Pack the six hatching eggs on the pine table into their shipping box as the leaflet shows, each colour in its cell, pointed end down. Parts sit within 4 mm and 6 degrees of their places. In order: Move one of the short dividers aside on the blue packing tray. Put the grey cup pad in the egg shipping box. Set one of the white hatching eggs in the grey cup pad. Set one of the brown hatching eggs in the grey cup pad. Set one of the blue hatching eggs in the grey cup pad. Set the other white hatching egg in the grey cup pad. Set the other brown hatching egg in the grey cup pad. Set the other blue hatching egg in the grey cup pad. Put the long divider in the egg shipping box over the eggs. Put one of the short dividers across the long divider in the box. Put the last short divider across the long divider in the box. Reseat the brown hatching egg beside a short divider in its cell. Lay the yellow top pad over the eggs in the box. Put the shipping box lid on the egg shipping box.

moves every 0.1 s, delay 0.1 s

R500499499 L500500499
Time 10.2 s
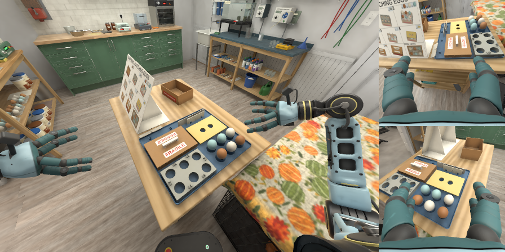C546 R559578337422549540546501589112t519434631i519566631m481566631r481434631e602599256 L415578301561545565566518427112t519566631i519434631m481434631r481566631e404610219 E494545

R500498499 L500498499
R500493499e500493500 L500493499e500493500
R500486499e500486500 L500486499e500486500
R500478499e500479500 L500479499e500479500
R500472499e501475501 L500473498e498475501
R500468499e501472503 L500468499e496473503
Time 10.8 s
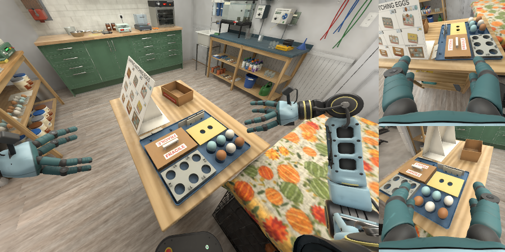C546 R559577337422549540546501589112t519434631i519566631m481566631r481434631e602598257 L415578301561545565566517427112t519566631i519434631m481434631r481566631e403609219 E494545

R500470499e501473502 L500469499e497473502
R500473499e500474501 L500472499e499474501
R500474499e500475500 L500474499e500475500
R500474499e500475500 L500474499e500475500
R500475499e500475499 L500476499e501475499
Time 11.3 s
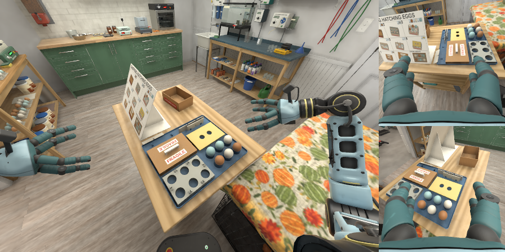C546 R559576337422549540546501589112t519434631i519566631m481566631r481434631e602597257 L415576301561545565566518427112t519566631i519434631m481434631r481566631e402609220 E494545

R500474499e500474500 L500475499e500475500
R500476499e499476499 L500476499e501475499
R500475498e499475500 L500474499e500475500
R500475498e500475500 L500474499e501475500
R500473499e500474500 L500474498e500475500
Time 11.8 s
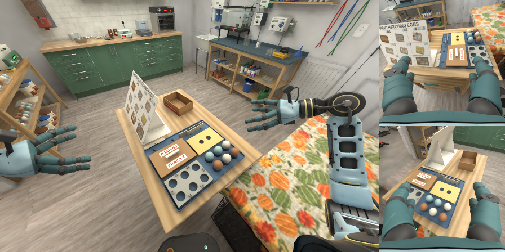C546 R559576337422549540546501589112t519434631i519566631m481566631r481434631e602599257 L415576301561545565566518427112t519566631i519434631m481434631r481566631e402610220 E494545

R500474499e500474500 L500475498e500475500
R500476499e500475500 L500476499e501475499
R500480499e498477497 L500480499e504477497
R500487499e498484497 L500487499e504483497
hold
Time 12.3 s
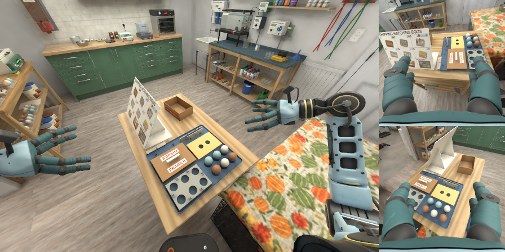C546 R559577337422549540546501589112t519434631i519566631m481566631r481434631e602598256 L415578301561545565566518427112t519566631i519434631m481434631r481566631e404610219 E494545

hold
hold
E501500
E517503
E545508
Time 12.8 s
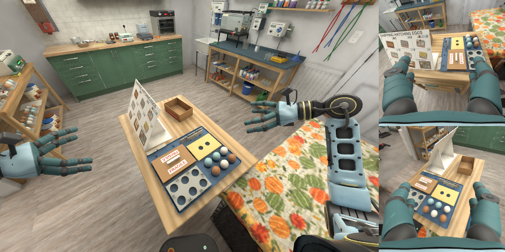C546 R559578337422549540546501589112t519434631i519566631m481566631r481434631e602599256 L415578301561545565566517427112t519566631i519434631m481434631r481566631e404610219 E494545

E578515
E602519
E608520
E593517
E561511
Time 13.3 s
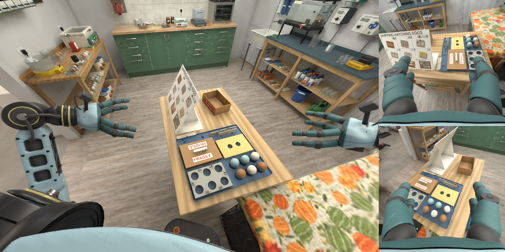C550 R598576307443549566577501564112t519434631i519566631m481566631r481434631e606598216 L450576328581545537533518407112t519566631i519434631m481434631r481566631e409609257 E517549

hold
hold
hold
hold
hold
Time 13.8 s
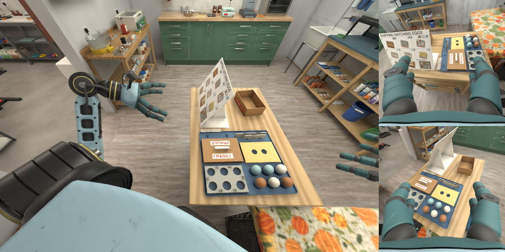C553 R612575285459549577588501547112t519434631i519566631m481566631r481434631e601597194 L473576337587545519513518402112t519566631i519434631m481434631r481566631e417608275 E529552

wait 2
B499504496
B497511488
B495520479
B493529471
B491538462
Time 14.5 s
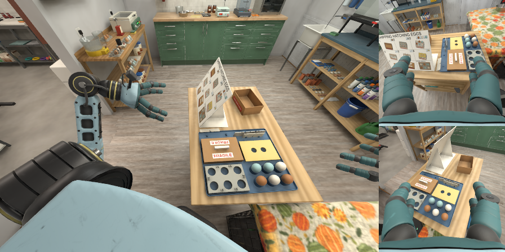C552 R612576285458549577588502547112t519434631i519566631m481566631r481434631e601597195 L472575337587546519513518402112t519566631i519434631m481434631r481566631e416608275 E529552

R496498500 B489545455
B488551448
B488556443
B487561438
B486564435
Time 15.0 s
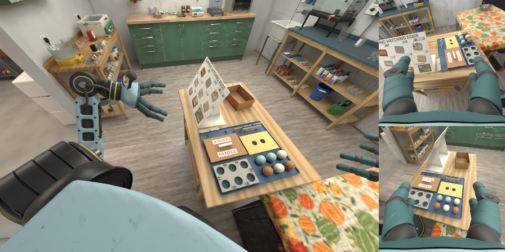C552 R612575285459549577588501547112t519434631i519566631m481566631r481434631e605597196 L473575337587545519513518402112t519566631i519434631m481434631r481566631e419608274 E529552

B486567432
B486568432
B486567432
B486565433
B487563436
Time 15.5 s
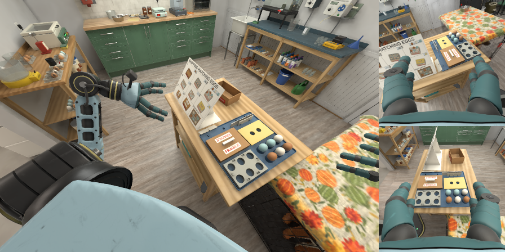C552 R613575285459549577588501547112t519434631i519566631m481566631r481434631e606597196 L473576337587545519513518402112t519566631i519434631m481434631r481566631e420608273 E529552

B487559440
B488554445
B489548451
B490542458
B492534466
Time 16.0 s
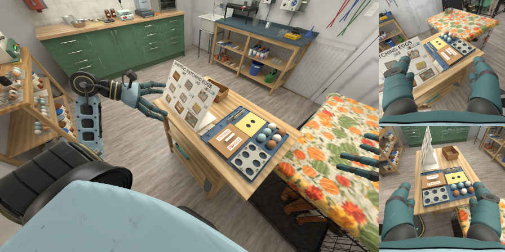C553 R613575285459549577588501547112t519434631i519566631m481566631r481434631e602597194 L473576337587545519513517402112t519566631i519434631m481434631r481566631e418608276 E529552

B494525474
B496516482
B498508491
B499503497
B499504498
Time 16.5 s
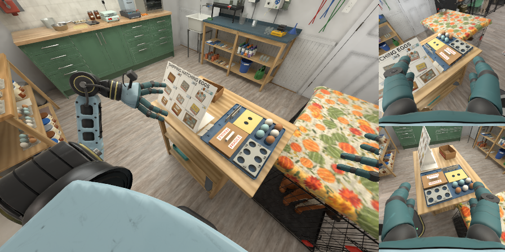C553 R613575284459549577588501547112t519434631i519566631m481566631r481434631e602597194 L473576337587545519513517402112t519566631i519434631m481434631r481566631e417608275 E529552

B498508495
B497512492
B496515489
B495519487
B494523484
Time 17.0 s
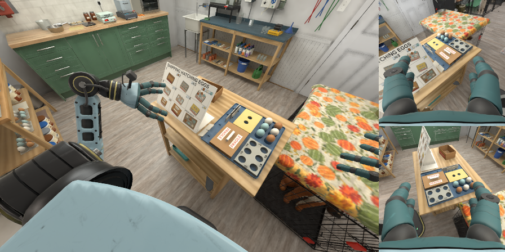C552 R612575284459549577588501547112t519434631i519566631m481566631r481434631e602597194 L473575337587545519513518402112t519566631i519434631m481434631r481566631e418608275 E529552

B493526481
B492529479
B492533477
B491537475
B491540472
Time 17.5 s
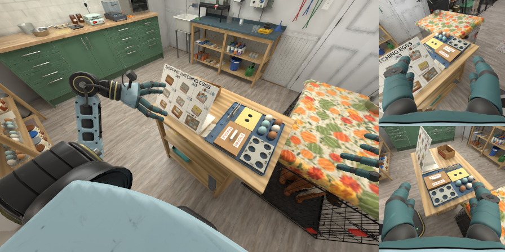C552 R612575284459549577588501547112t519434631i519566631m481566631r481434631e603597195 L473575337587545519513518402112t519566631i519434631m481434631r481566631e418608275 E529552

B490542470
B489545468
B488548466
B488551463
B488554462
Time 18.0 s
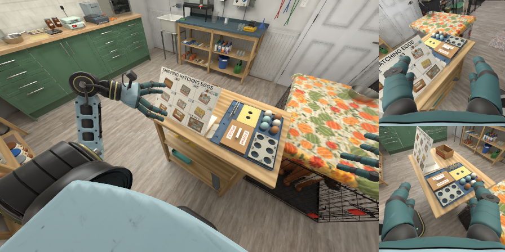C552 R612575284459549577588501547112t519434631i519566631m481566631r481434631e604597195 L473575337587545519513518402112t519566631i519434631m481434631r481566631e419608274 E529552

B487557460
B487559459
B486561457
B486562456
B485564454
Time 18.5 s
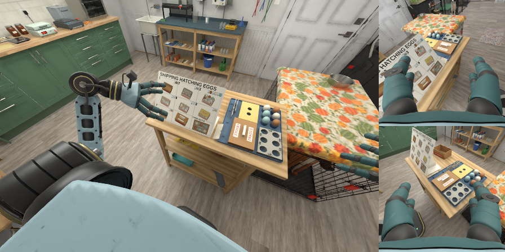C552 R612575285459549577588501547112t519434631i519566631m481566631r481434631e601597194 L473575337587545519513518402112t519566631i519434631m481434631r481566631e417608276 E529552

B485566453
B485568452
B485569452
B484570451
B484571450
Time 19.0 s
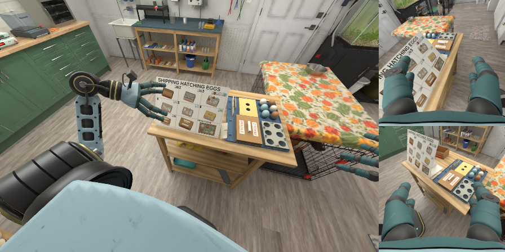C552 R612575285459549577588501547112t519434631i519566631m481566631r481434631e601597194 L473576337587545519513518402112t519566631i519434631m481434631r481566631e417608276 E529552

B484572449
B484572449
B484573449
B484573449
B484573449
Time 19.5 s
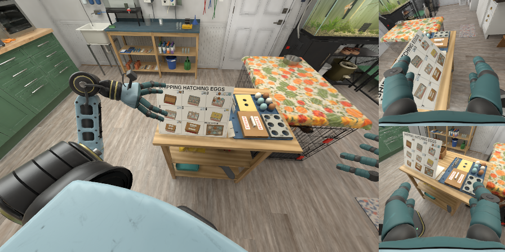C552 R612575285459549577588501547112t519434631i519566631m481566631r481434631e606597195 L473575337587545519513518402112t519566631i519434631m481434631r481566631e420608274 E529552

B484572449
B485572449
B485572450
B484571450
B484569451
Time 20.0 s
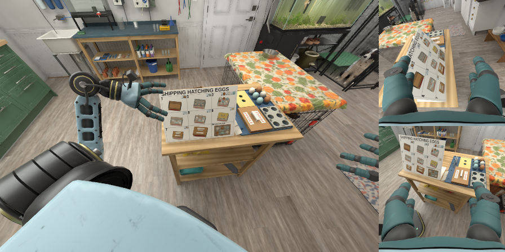C552 R612575285459549577588501547112t519434631i519566631m481566631r481434631e601597194 L473576337587545519513517402112t519566631i519434631m481434631r481566631e417608276 E529552

B485568452
B485567453
B485565454
B486564455
B486562456
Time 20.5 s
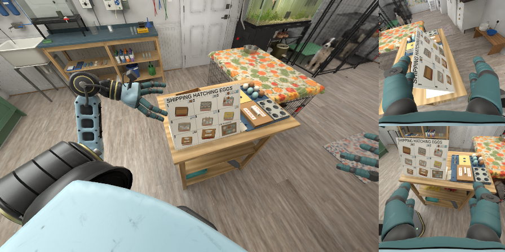C552 R613575285459549577588501547112t519434631i519566631m481566631r481434631e605597195 L473576337587545519513517402112t519566631i519434631m481434631r481566631e420608274 E529552

B486560458
B487557460
B488555461
B488552463
B488550465
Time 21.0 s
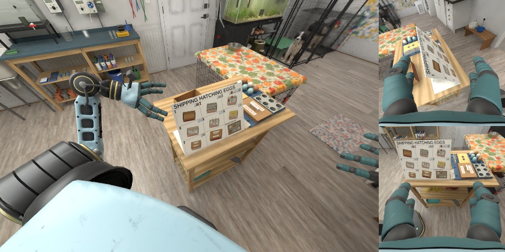C552 R613575285459549577588501547112t519434631i519566631m481566631r481434631e602597194 L473576337587545519513517402112t519566631i519434631m481434631r481566631e417608276 E529552

B489547467
B489544469
B490541471
B491538473
B492534475
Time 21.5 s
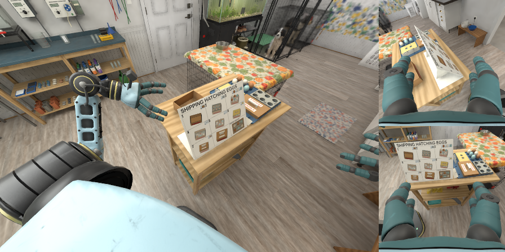C552 R613575285459549577588501547112t519434631i519566631m481566631r481434631e602597194 L473576337587545519513517402112t519566631i519434631m481434631r481566631e417608276 E529552

B492531478
B493528480
B494524483
B495520485
B496517488
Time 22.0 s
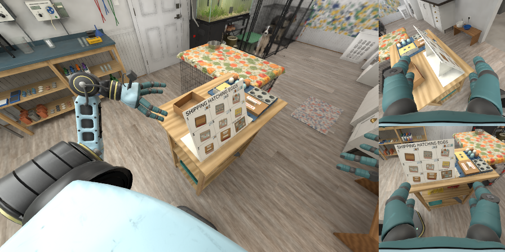C553 R613575285459549577588501547112t519434631i519566631m481566631r481434631e602597194 L473576337587545519513517402112t519566631i519434631m481434631r481566631e418608275 E529552

B496514491
B497510493
B498506496
hold
hold
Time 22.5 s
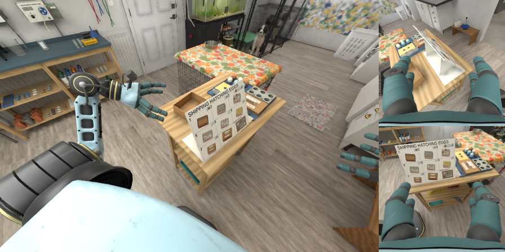C553 R613575284459549577588501547112t519434631i519566631m481566631r481434631e602597194 L473576337587545519513517402112t519566631i519434631m481434631r481566631e418608275 E529552

hold
B500501499
B500504498
B499509495
B499513493
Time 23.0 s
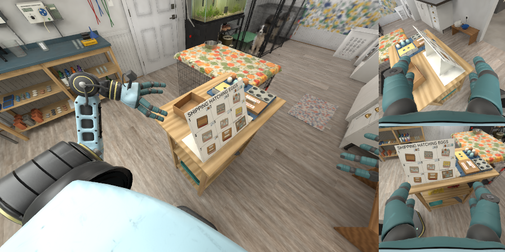C552 R612575284459549577588501547112t519434631i519566631m481566631r481434631e601597194 L472575337587545519513518402112t519566631i519434631m481434631r481566631e417608275 E529552

B498517490
B498521488
B498526486
B498530484
B498533481
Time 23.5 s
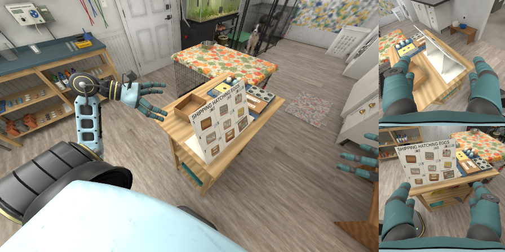C552 R612575285459549577588501547112t519434631i519566631m481566631r481434631e601597194 L473575337587545519513518402112t519566631i519434631m481434631r481566631e416608276 E529552

B497537478
B497541477
B497545475
B497548473
B497551471
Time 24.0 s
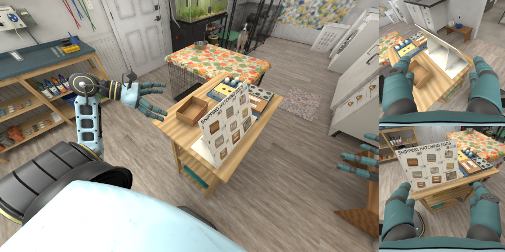C552 R612575285459549577588501547112t519434631i519566631m481566631r481434631e601597194 L473575337587545519513518402112t519566631i519434631m481434631r481566631e417608276 E529552

B496554469
B496556468
B496559466
B497562465
B497564464
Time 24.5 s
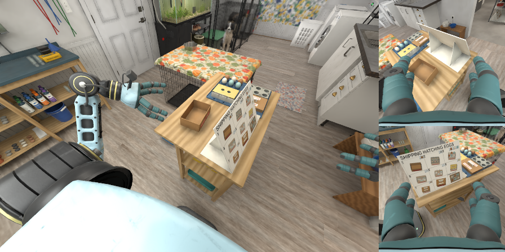C552 R612575285459549577588501547112t519434631i519566631m481566631r481434631e601597194 L473575337587545519513518402112t519566631i519434631m481434631r481566631e417608276 E529552

B496566463
B496568462
B496569461
B496570460
B496571459
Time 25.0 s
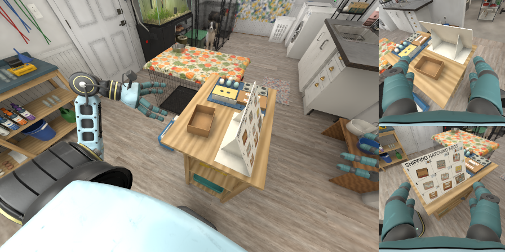C552 R612575285459549577588501547112t519434631i519566631m481566631r481434631e601597194 L473576337587545519513518402112t519566631i519434631m481434631r481566631e417608276 E529552

B496572459
B496572459
B496572460
B496572460
B496571459
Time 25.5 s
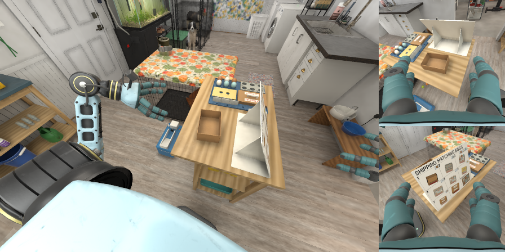C552 R612575285459549577588501547112t519434631i519566631m481566631r481434631e601597194 L473576337587545519513518402112t519566631i519434631m481434631r481566631e417608276 E529552

B496571459
B496570461
B497569462
B497567462
B496565462
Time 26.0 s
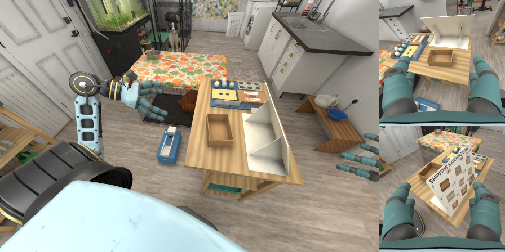C552 R613575285459549577588501547112t519434631i519566631m481566631r481434631e605597194 L473576337587545519513518402112t519566631i519434631m481434631r481566631e420608273 E529552

B496563464
B496561465
B496559467
B497557468
B497554470
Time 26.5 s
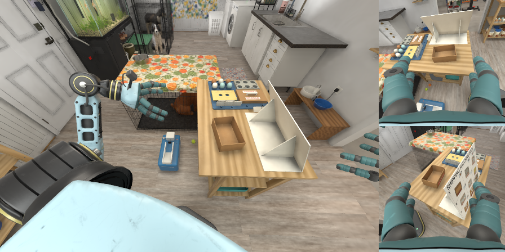C552 R613575285459549577588501547112t519434631i519566631m481566631r481434631e605597194 L473576337587545519513517402112t519566631i519434631m481434631r481566631e419608274 E529552

B497550471
B497547473
B497544475
B497540478
B497536480
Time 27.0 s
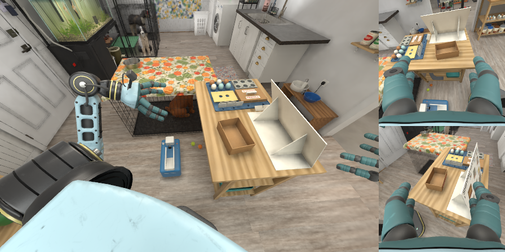C553 R612575284459549577588501547112t519434631i519566631m481566631r481434631e602597194 L473576337587545519513517402112t519566631i519434631m481434631r481566631e417608275 E529552

B497532481
B498528483
B498525486
B498521489
B499516491
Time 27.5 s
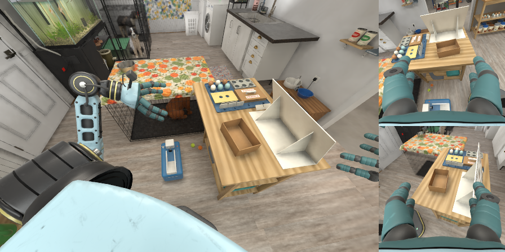C553 R612575284459549577588501547112t519434631i519566631m481566631r481434631e601597193 L473576337587545519513517402112t519566631i519434631m481434631r481566631e417608275 E529552

B499511493
B499507496
B500504498
B504507492
B509518479
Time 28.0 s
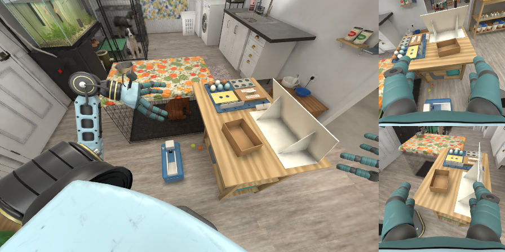C552 R612575285459549577588501547112t519434631i519566631m481566631r481434631e601597194 L473575337587545519513518402112t519566631i519434631m481434631r481566631e417608275 E529552

B516532465
B522543454
B526548447
B526548446
B524544451
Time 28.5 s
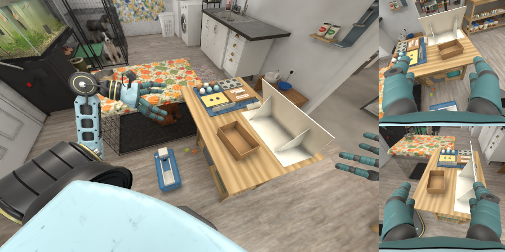C553 R613575284459549577588501547112t519434631i519566631m481566631r481434631e603597193 L473576337587545519513517402112t519566631i519434631m481434631r481566631e418608275 E529552

B519535460
B512523473
B505510489
hold
B500499500
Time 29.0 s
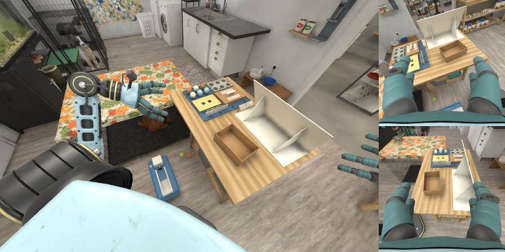C553 R613575284459549577588501547112t519434631i519566631m481566631r481434631e602597192 L473576336587545519513517402112t519566631i519434631m481434631r481566631e418608274 E529552

B500501498
B501503497
B502504496
B503505495
B503506494
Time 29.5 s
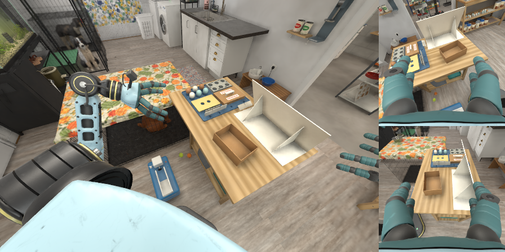C553 R612575285459549577588501547112t519434631i519566631m481566631r481434631e602597194 L473576337587545519513517402112t519566631i519434631m481434631r481566631e417608275 E529552

B503506493
B503507493
B503507492
B504508491
B504508491
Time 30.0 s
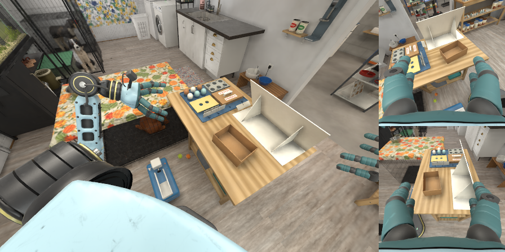C552 R612575284459549577588501547112t519434631i519566631m481566631r481434631e601597194 L473576337587545519513518402112t519566631i519434631m481434631r481566631e417608275 E529552

B504509491
B504509490
B505509490
B505509490
B505509490
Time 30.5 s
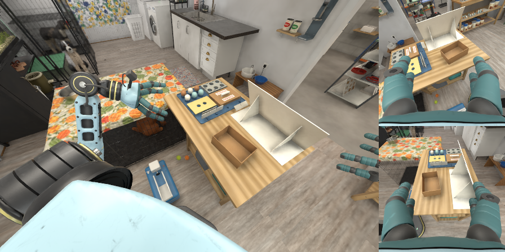C552 R612575284459549577588501547112t519434631i519566631m481566631r481434631e602597194 L473575337587545519513518402112t519566631i519434631m481434631r481566631e417608275 E529552

B504510489
B504510489
B505510489
B505509490
B505509490
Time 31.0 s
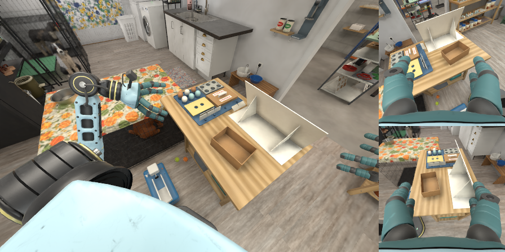C552 R612575284459549577588501547112t519434631i519566631m481566631r481434631e601597194 L473576337587545519513518402112t519566631i519434631m481434631r481566631e417608276 E529552

B504509490
B504509491
B504508491
B504507492
B503507492
